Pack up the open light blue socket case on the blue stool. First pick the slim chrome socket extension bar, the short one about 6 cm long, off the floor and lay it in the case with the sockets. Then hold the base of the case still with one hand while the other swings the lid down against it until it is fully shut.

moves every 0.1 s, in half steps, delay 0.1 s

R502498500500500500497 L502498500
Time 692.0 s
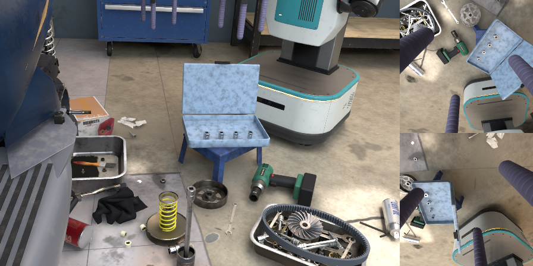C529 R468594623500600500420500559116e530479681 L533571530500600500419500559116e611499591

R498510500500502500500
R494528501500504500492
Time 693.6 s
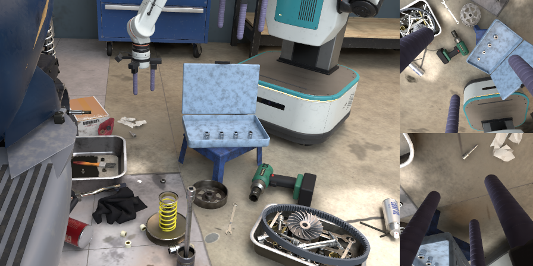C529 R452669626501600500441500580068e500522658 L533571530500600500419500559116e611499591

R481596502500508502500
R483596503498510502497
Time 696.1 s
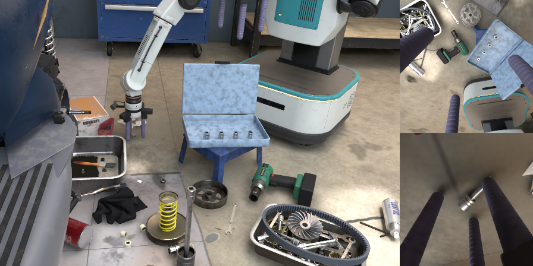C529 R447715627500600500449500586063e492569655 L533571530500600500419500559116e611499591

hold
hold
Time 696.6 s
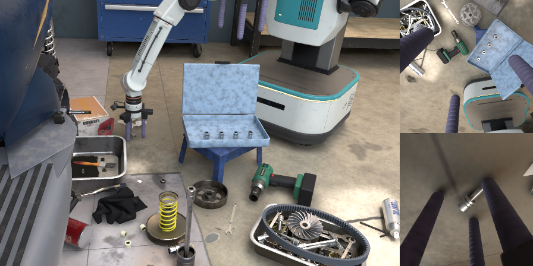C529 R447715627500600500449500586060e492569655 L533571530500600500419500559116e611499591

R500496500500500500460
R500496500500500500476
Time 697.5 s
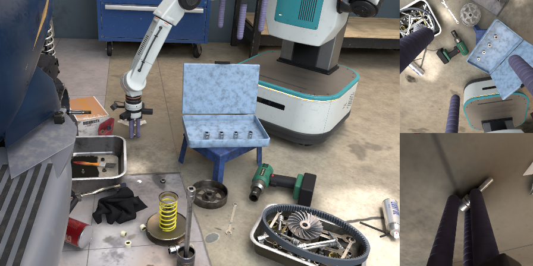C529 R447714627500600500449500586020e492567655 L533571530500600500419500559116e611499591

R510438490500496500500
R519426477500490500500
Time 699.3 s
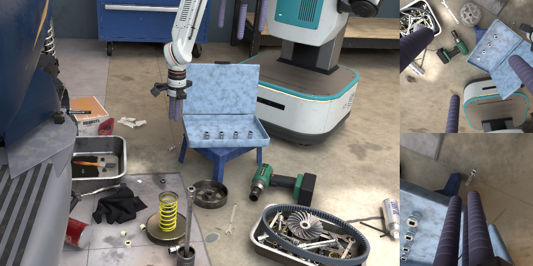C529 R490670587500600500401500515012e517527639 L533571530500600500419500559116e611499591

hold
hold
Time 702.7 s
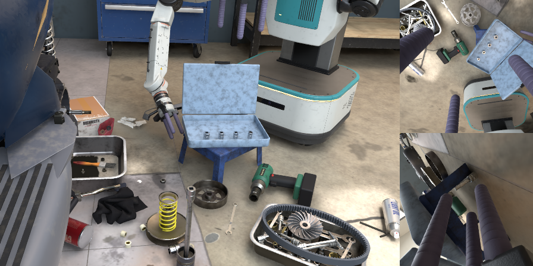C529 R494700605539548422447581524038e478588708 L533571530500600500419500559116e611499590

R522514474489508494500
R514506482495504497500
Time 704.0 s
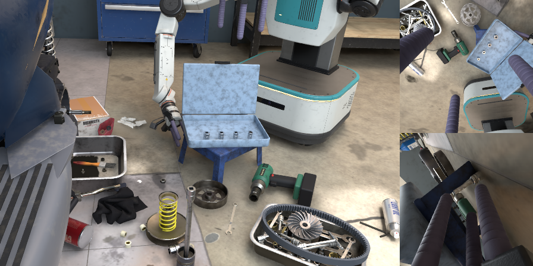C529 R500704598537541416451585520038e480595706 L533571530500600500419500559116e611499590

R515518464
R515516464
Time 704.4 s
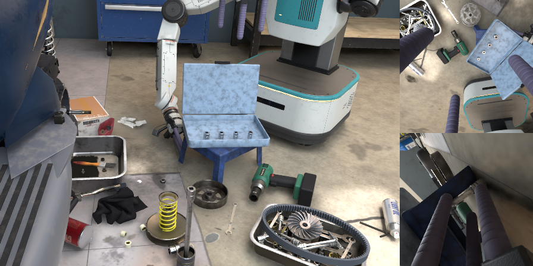C529 R503708591536541416451585520038e483599699 L533571530500600500419500559116e611499590

hold
R500498498
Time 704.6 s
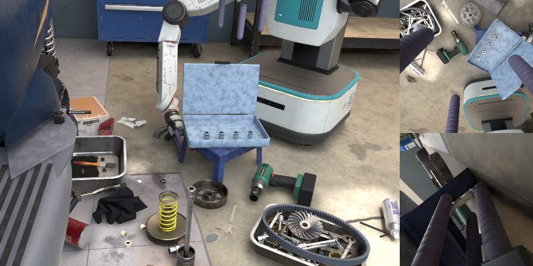C529 R503708591536541416451585520038e483600699 L533571530500600500419500559116e611499591

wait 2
R498500500498500500490
R498502498498500500485
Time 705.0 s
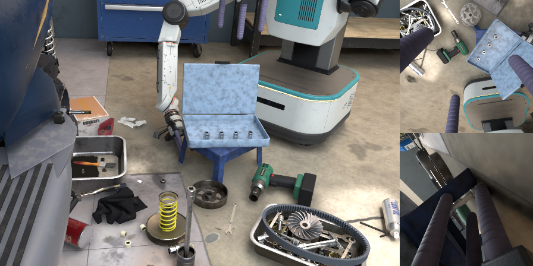C529 R503708591536541416451585520038e484600698 L533571530500600500419500559116e611499591

R500502498
R500500498
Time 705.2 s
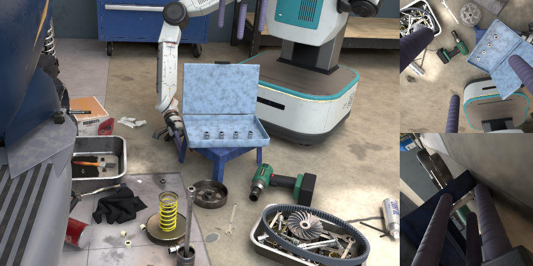C529 R502709590536540416451585519028e484601698 L533571530500600500419500559116e611499591

hold
hold
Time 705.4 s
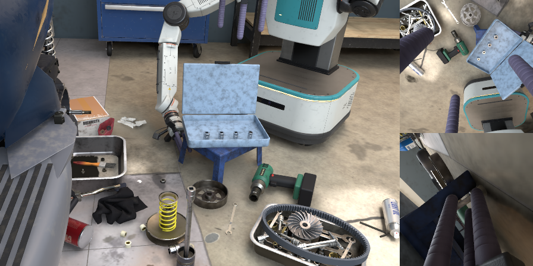C529 R502709590536540416451585519023e484601698 L533571530500600500419500559116e611499591

R500498500500500500487
hold
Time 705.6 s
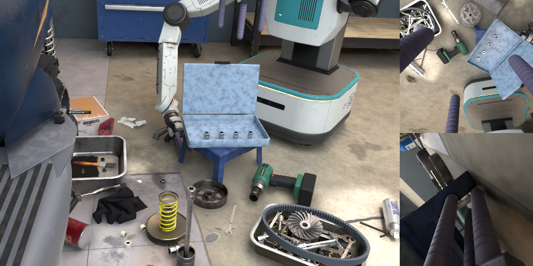C529 R502709590536540416451585519020e484601698 L533571530500600500419500559116e611499591

hold
hold
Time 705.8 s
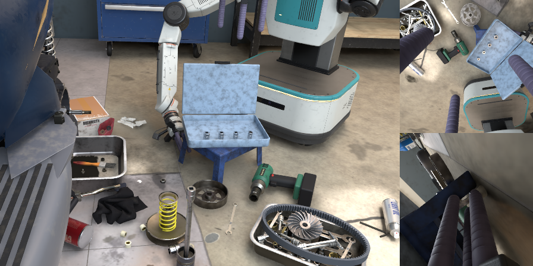C529 R502709590537540416451585519018e484601698 L533571530500600500419500559116e611499590

R500498502
R495490515
R486480528502498502500
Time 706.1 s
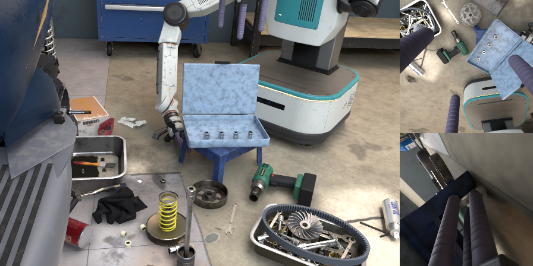C529 R502709591537540416451585519018e484600699 L533571530500600500419500559116e611499590

R473472531505494505500
R463466531508488510500
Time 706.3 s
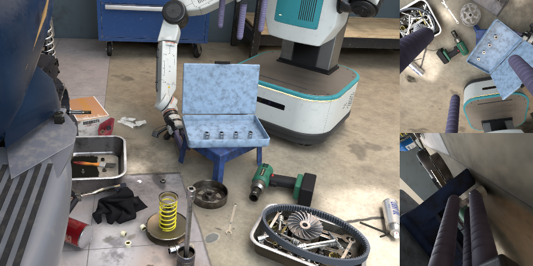C529 R500706594537541417450584520018e481596702 L533571530500600500419500559116e611499590

R455464522513482517500
R448464506516478520500
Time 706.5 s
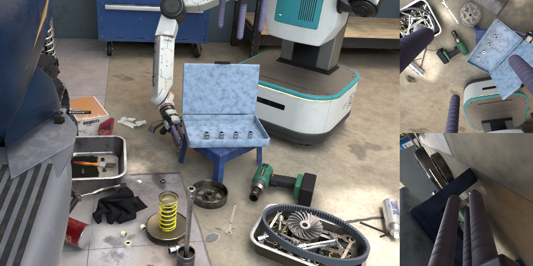C529 R496703598539546420445581520018e478589701 L533571530500600500419500559116e611499591

R445462491516476520500
R444462483518476522500
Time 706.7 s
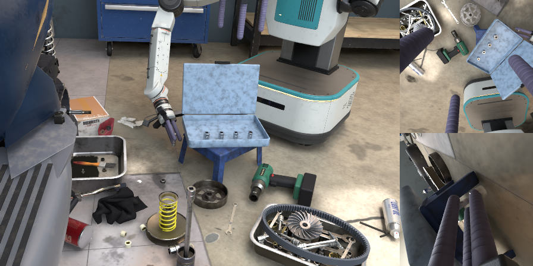C529 R490699598542554427438576520018e477581696 L533571530500600500419500559116e611499590

R450462474518478524500
R454458466518478524500
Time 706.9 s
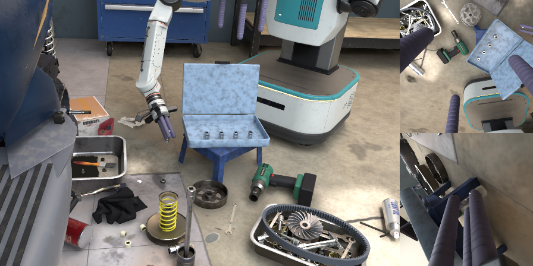C529 R484695596543562434430569519018e477574690 L533571530500600500419500559116e611499590

R463456462518478524500
R470452457518478524500
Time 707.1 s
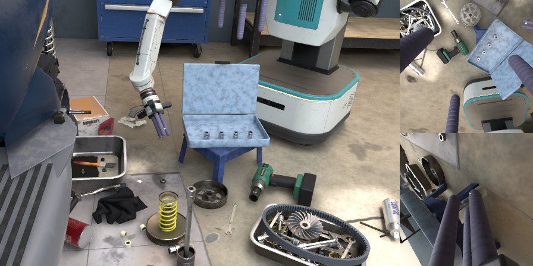C529 R479691592543569442423561517018e478567682 L533571530500600500419500559116e611499591

R485452454516478524500
R499450453516478524500
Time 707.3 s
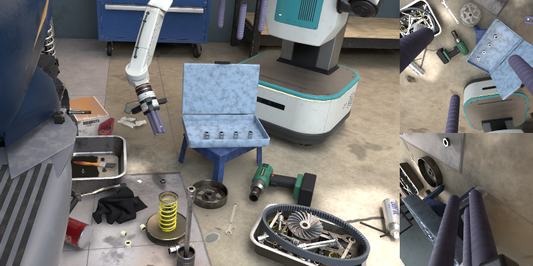C529 R476686587541576450417553513018e481560673 L533571530500600500419500559116e611499591

R517450456518480524500
R532450462517480526500
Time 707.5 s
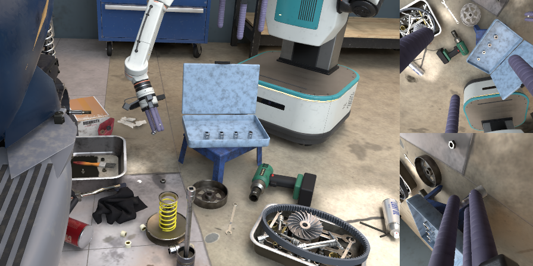C529 R477681582538582458411545509018e485553665 L533571530500600500419500559116e611499591

R546454473515478526500
R555460482516480524500
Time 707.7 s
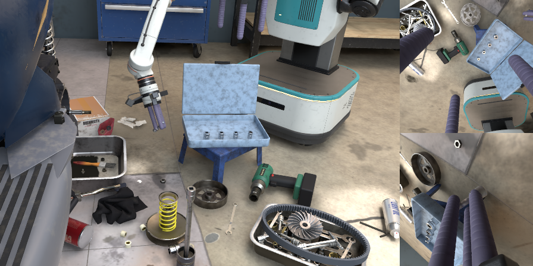C529 R481676578532588466407536504018e491544658 L533571530500600500419500559116e611499591

R562464494516480524500
R567466501515480526504
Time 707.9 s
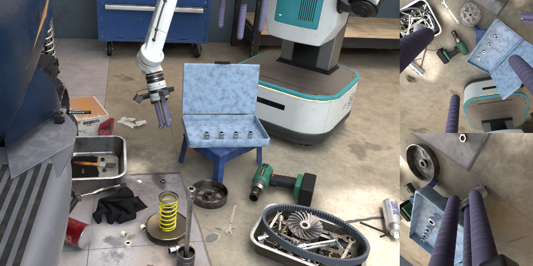C529 R487672577526593474404527499018e499536651 L533571530500600500419500559116e611499591

R569472510517480526500
R572476517518480524500e609444436
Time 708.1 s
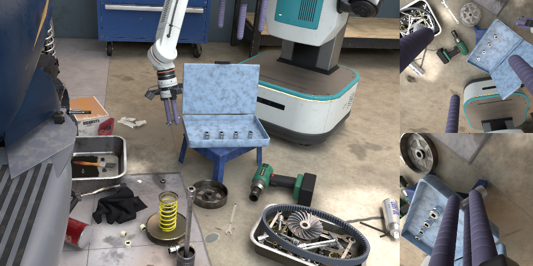C529 R495668577519596481402518493018e509528645 L533571530500600500419500559116e611499591

R573482523518482524500e616452442
R570486528517482526500e609462455
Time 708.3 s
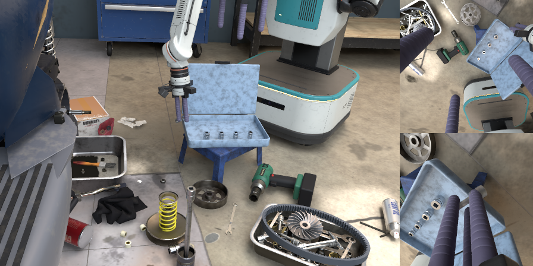C529 R505666580509599490401507485018e522522638 L533571530500600500419500559116e611499591

R565496533515482526500e604476462
R556506534514486521500e590492467
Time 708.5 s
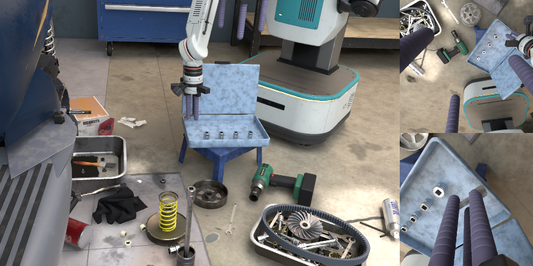C529 R510665582501600495402500480018e534518634 L533571530500600500419500559116e611499591

R542516525509492514500e553506478
R525520515505496507500e517514487
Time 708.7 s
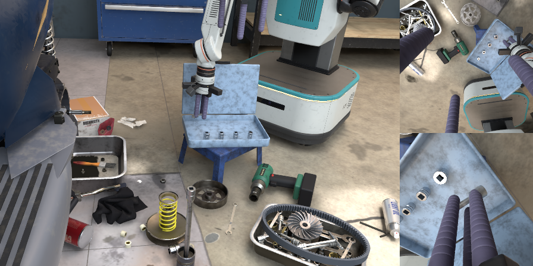C529 R516666586494600500403494475018e541518632 L533571530500600500419500559116e611499591

R515514509502498500500e499512494
hold
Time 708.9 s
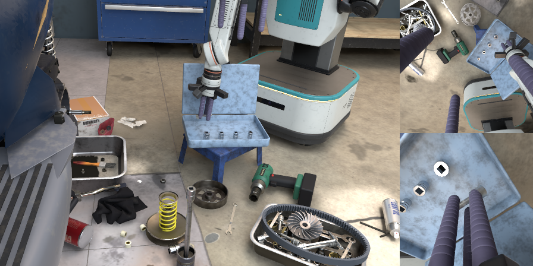C529 R518669587492600501404493474018e541519631 L533571530500600500419500559116e611499591

hold
hold
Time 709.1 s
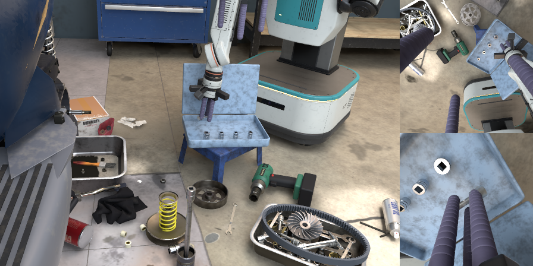C529 R519669588493600501404493473018e541519631 L533571530500600500419500559116e611499591

R500516498
R498534498
